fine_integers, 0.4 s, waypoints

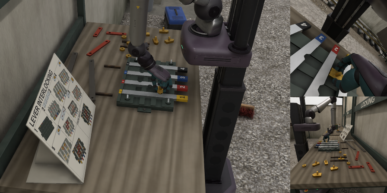R 231 84 42, -1 0 -100, -100 9 1, 20, tips 15 29 124, 23 64 125, 6 64 125, -10 43 56, -22 41 51. Base. Camera 331 1357 951, -2 -80 -60, -100 -1 5
23065,8382,4152,21134,-23182,-129,2022,1510,2881,12394,2346,6392,12522,619,6415,12521,-1009,4335,5566,-2194,4142,5086,0,0,0

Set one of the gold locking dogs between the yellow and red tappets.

23095,8396,4151,21133,-23190,-134,2253,1526,2663,12395,2372,6632,12532,594,6638,12536,-1022,4363,5550,-2153,4142,5082,-2,1,0
